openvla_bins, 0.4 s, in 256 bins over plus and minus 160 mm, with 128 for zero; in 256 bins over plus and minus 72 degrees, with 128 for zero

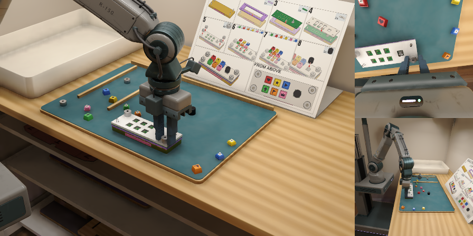R -26 42 1090, 0 86 51, 76 33 -56, 24. Camera 1428, 0 -86 -52

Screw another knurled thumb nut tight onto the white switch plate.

128 128 128 128 56 84 56
